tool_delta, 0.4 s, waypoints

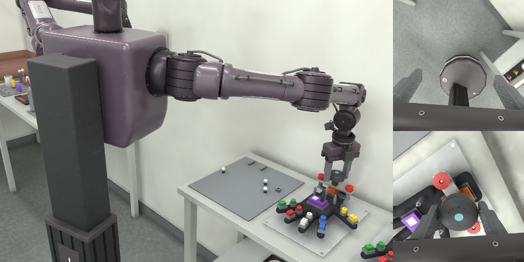R 470 640 1072, 0 100 0, 96 0 29, 59. L -287 432 1440, 0 100 0, 99 0 -13, 110. Base. Camera 747, 0 41 91, 100 -1 0

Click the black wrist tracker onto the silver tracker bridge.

R500500493500500500509 L500500500500500500500 B500500500
